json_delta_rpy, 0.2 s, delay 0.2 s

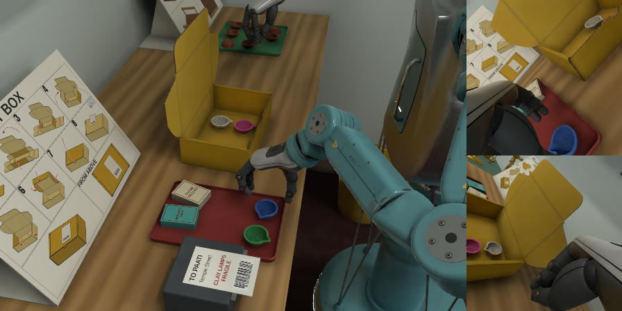R 489 -219 174, 14 10 -98, 79 58 17, 0, tips 14 39 124, 21 48 125, 4 49 125. L 379 238 67, 0 0 -100, -99 17 0, 65, tips 15 -7 125, 21 -87 126, 4 -86 126. Base. Camera 311 893 700, 16 -76 -64, -98 -21 0

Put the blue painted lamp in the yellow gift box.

{"left": {"position": {"x": 1.4, "y": -0.7, "z": -15.7}, "grip": 0.47, "thumb": {"thumb_x": 0.0, "thumb_y": -6.0, "thumb_z": 0.0}, "index": {"index_x": 0.0, "index_y": 6.6, "index_z": 0.0}, "middle": {"middle_x": 0.0, "middle_y": 5.9, "middle_z": 0.0}}}
